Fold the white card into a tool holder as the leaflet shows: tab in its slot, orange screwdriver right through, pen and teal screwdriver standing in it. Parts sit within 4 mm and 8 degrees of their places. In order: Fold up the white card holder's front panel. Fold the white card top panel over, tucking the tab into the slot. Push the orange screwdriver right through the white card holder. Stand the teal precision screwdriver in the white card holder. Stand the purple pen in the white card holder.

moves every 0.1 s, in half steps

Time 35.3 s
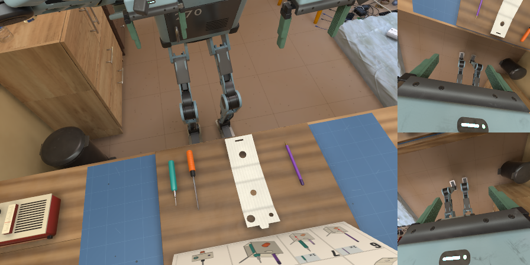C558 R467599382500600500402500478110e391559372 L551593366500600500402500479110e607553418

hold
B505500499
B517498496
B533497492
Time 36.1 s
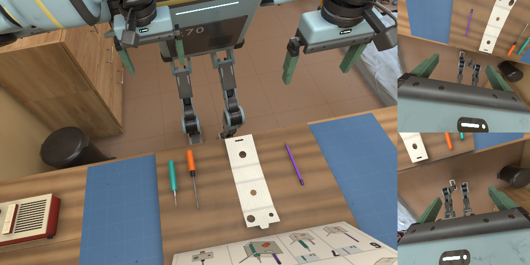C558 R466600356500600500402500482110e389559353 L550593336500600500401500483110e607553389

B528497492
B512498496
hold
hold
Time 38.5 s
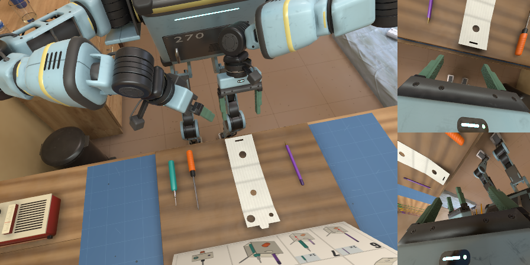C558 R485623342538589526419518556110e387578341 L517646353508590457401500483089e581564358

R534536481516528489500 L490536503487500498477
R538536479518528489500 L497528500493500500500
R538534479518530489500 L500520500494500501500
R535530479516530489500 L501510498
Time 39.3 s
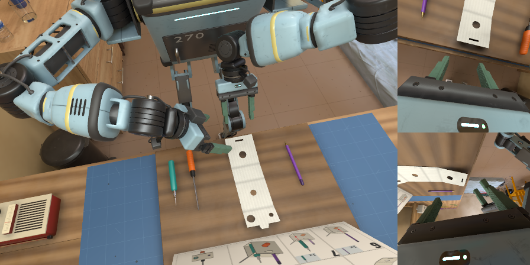C558 R501638332565572523457509590110e390592339 L516653353508587451401500483066e575569354

R533528479516530489500
R527534483516528489500
R521540485516528489500
R513542490513524490500
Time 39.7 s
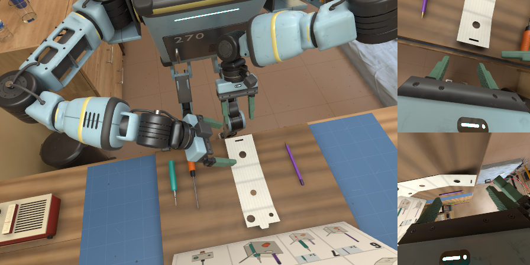C558 R507646328575564516478501598110e391597338 L516653353508587451401500483066e575569354

R508538493510516493500
R502522497505508496500
hold
R500500500
hold
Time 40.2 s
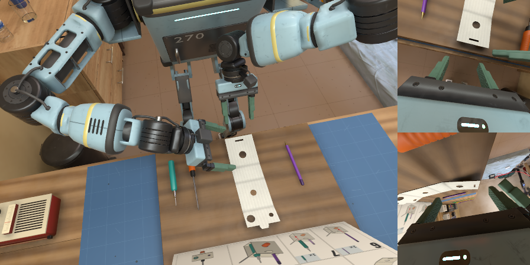C558 R507650327578561514483498599110e390601339 L516653353508587451401500483066e575569354

hold
R512520501 L500504497500500500484
R522538501 L500510493501500498460
R519538501 L500514487501500498462e494502498
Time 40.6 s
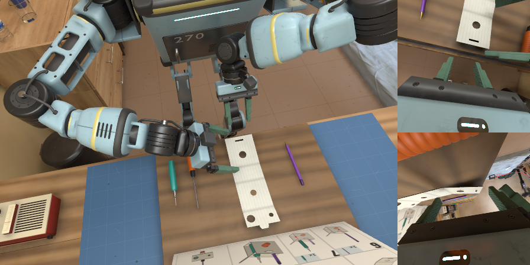C558 R510655328578561515483498599110e393603338 L516654352509587451401500483041e575570354

R508528499499500502500 L499514484500500500460
R502524501 L499512484498500499473
R502522501 L501512486500498500481
R500514500 L501512481
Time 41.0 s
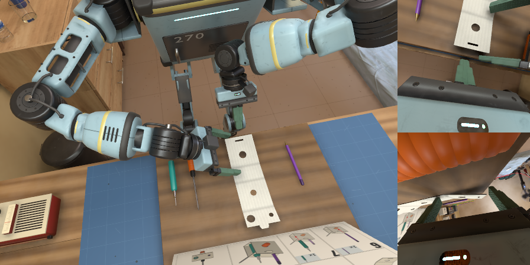C558 R511659327578561514483500599110e395606338 L516657348509587451402500483000e574571354

L505512474500500500500
L504506471
L504500471
L503486475
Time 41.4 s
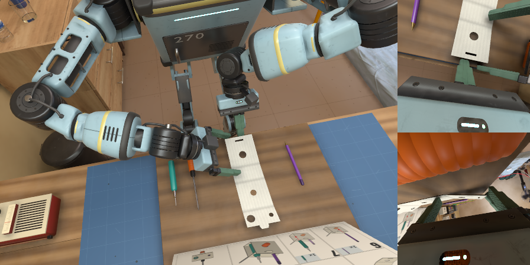C558 R511659327578561513483501599110e395606338 L517658342509587451401501483000e576572354

L505472476
L506458472506500502500
L506452465513500502500
R499510502 L509452457522500504500
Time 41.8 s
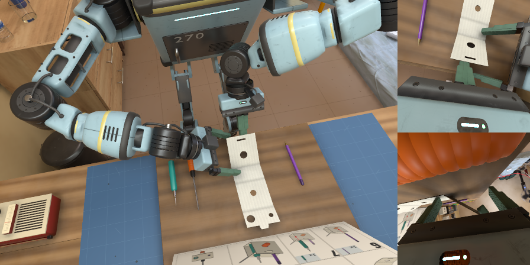C558 R511659327578561513483501599110e395606338 L518649336508590457401501483000e582566357

L510454453528500506500
L509450454532500507500
R498510503 L507444458532498507500
R495510516 L508454449528492506500e499494502
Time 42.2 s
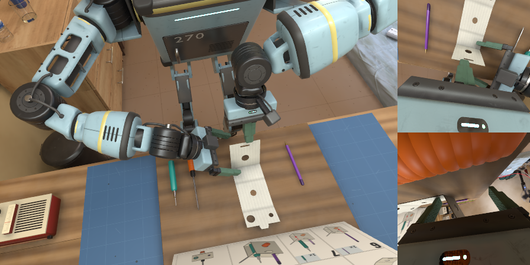C558 R511659328578561513483501599110e395606338 L519637326504598479402500481000e588562361

R492510531e494490501 L510472436521486505500
R491510538e496486499 L511496428514476505500
R491510538e496488499 L510510426509466504500
R492510541 L510514426505464504500
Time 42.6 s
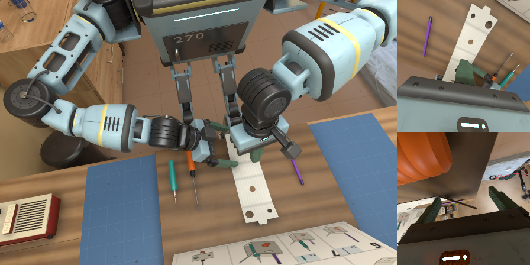C558 R510659334578561512483502599110e393603338 L521636311503599490408499462000e584565358

R493510540 L511514424505464504500
R494510528508500503500 L511514424505462504500
L510514423505462504500
R500510500 L510516426508462503500
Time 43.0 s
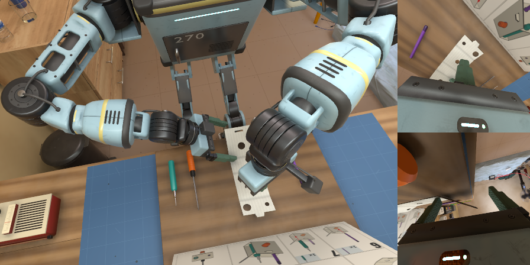C558 R509659338578561513483501599110e392602338 L523639294502600496422499438000e575572353

R500510493 L510522430508464503500
R501510486 L510538433505472504500
R501510486 L509554437502480501500
R502510491 L508556456500490500500
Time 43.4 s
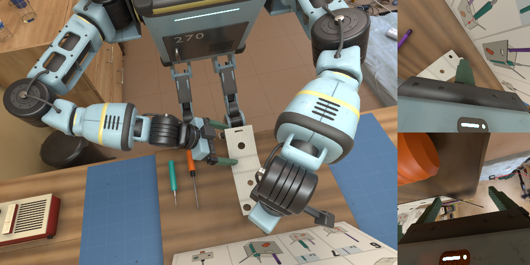C558 R510659335578561513483501599110e393603338 L525648281500600501435501424000e561583349

L506550472
L505530486
hold
hold
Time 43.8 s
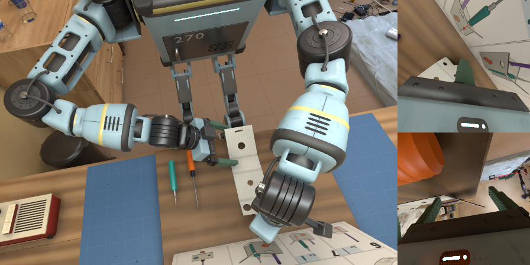C558 R510659335578561513483501599110e393603338 L526653279500600500435500424000e555589349

L500500497
R498510503
hold
hold
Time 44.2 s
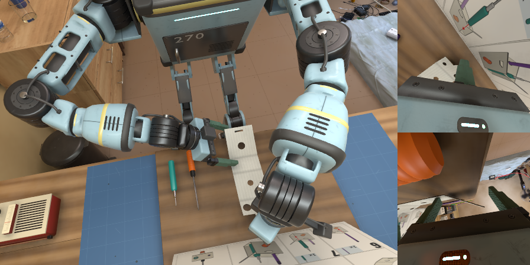C558 R510659335578561513483501599110e393603338 L525653278500600500435500424000e555589349

L497514498
L495528496500502500500
L492532497500504500500
L495526496499504502500
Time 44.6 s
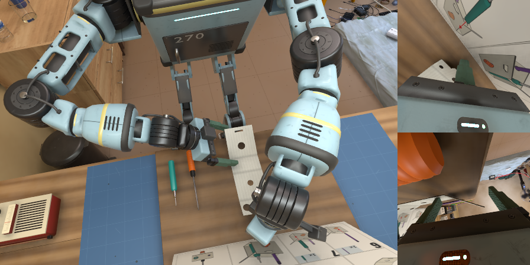C558 R510659335578561513483501599110e393603338 L524658278500600500434500425000e553592349

L496516499
L498506503500500500500
L499500504
L501498506
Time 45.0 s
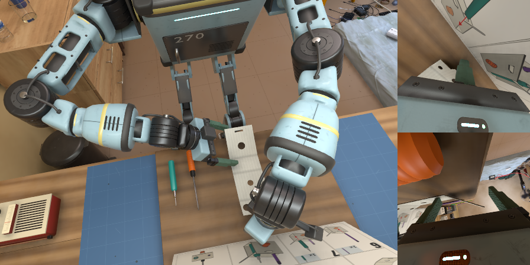C558 R510659335578561513483501599110e393603338 L524659279500600500434500425000e553593349

L500490507
L498480509
L498476509
L497474510
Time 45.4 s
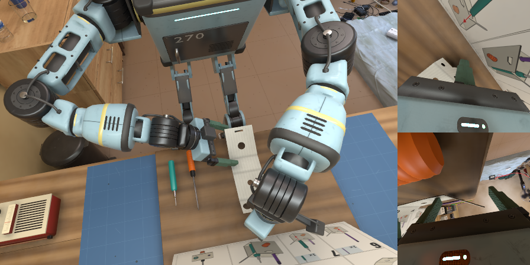C558 R510659335578561513483501599110e393603338 L524655280500600500434500425000e557590349

L496470515
L496464519
L495454531e536450509
L492446541e540442513
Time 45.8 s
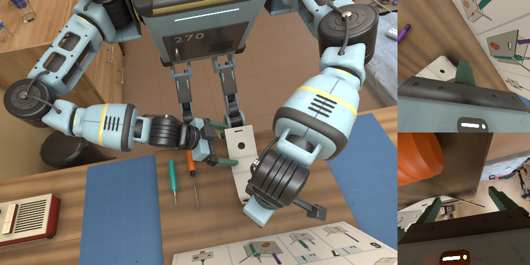C558 R510659334578561513483501599110e393603338 L523646286500600499434500425000e564582350

Re503504500 L492446551e544450515
L491452556e541454515
L486458559e537458517
L480462560502500501512
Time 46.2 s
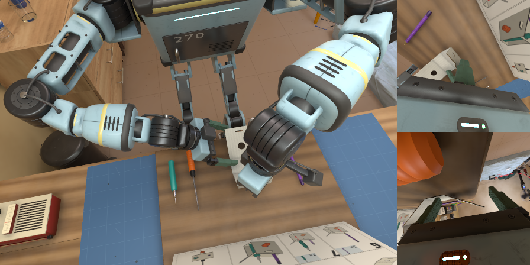C558 R510659335578561513483501599110e393603338 L520636299500600499434500425000e573571353

L477478565
L477492568502500501525
L482506559
L488516546500500500507
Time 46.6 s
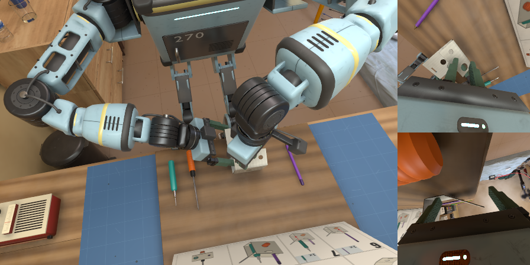C558 R510659335578561513483501599110e393603338 L516635312500600499434499425032e578567356

L491524536
L494526528
L496526515
L498522506
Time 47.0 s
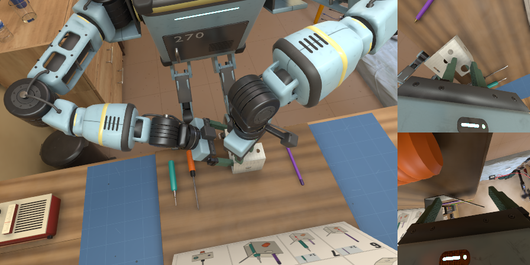C558 R510659335578561513483501599110e393603338 L515640317500600499433500425032e580568356

L499514502
hold
hold
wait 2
R503506492505504504500 L500506497503500500500
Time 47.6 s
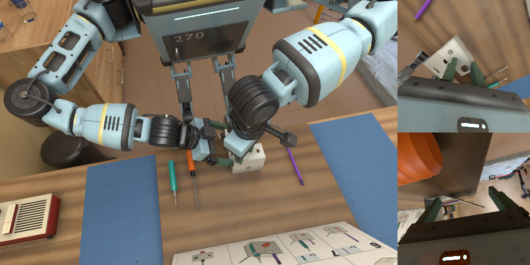C558 R510659335578561513483501599110e393603338 L515640318500600499433499425032e580568356

R506502485505506504483
R505502479
R504502478503502502466
R503504480
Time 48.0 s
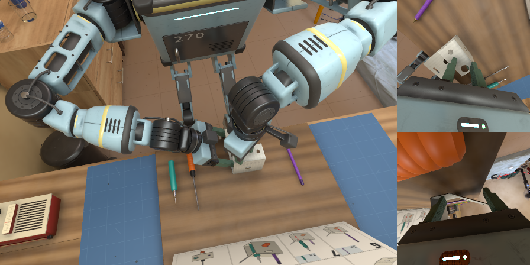C558 R511659331578561511486499599080e394603338 L515640317500600500434500425032e580568356

R503504480502500501476
R503504480
R503504480502500501479
R503504482
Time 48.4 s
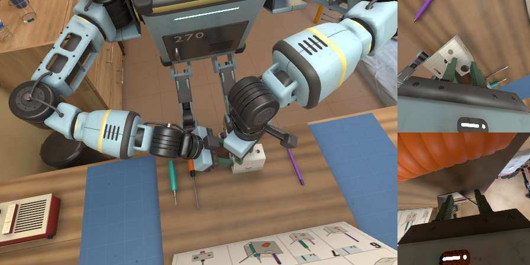C558 R512659327578561512486499599049e395605338 L515640317500600500434500425032e580568356

R502504484502500501484
R502504487
R502504487502502501491
R502504487
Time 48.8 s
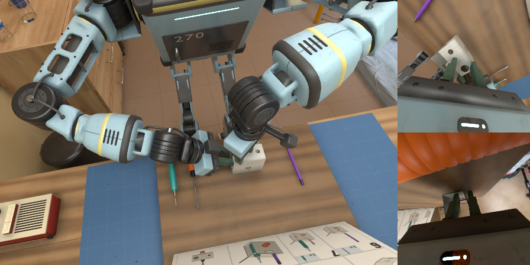C558 R512659324578561512486499599017e396606337 L515640317500600500434500425032e580568356

R501504488
R500504493
hold
hold
R501504496499500502495
